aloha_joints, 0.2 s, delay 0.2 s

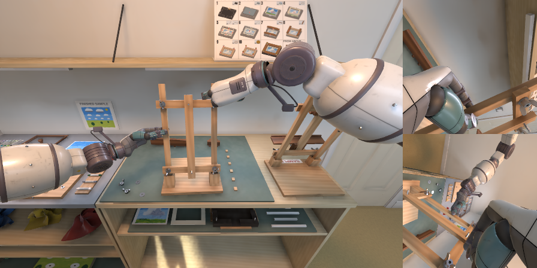R joints 105 49 -60 115 87 -48 -74, 749 -43 1272, 87 28 -41, -36 92 -14, 0, tips 29 54 100, 26 59 153, 9 55 93. L joints 110 61 -105 100 -126 -21 -42, 798 154 1119, 6 -98 20, -96 0 27, 1, tips 23 -44 153, 25 -74 155, 9 -56 78. Torso joints 461. Base. Head 0 30. Camera 217 0 1444, 87 0 -50, 0 -100 0
[1.914, 1.059, -1.826, 1.749, -2.197, -0.365, -0.740, 0.01, 0.023, -0.044, 0.153, 0.025, -0.074, 0.155, 0.009, -0.056, 0.078, 1.834, 0.862, -1.041, 2.002, 1.513, -0.841, -1.299, 0.00, 0.029, 0.054, 0.100, 0.026, 0.059, 0.153, 0.009, 0.055, 0.093, 0.461, 0.000, 0.000, 0.000, 0.001, 0.525]

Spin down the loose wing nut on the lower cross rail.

[1.913, 1.058, -1.825, 1.748, -2.198, -0.368, -0.743, 0.00, 0.023, -0.067, 0.144, 0.028, -0.050, 0.146, 0.009, -0.056, 0.078, 1.806, 0.878, -1.057, 2.035, 1.484, -0.842, -1.305, 0.00, 0.029, 0.055, 0.099, 0.026, 0.060, 0.154, 0.009, 0.054, 0.093, 0.461, 0.000, 0.000, 0.000, 0.001, 0.525]
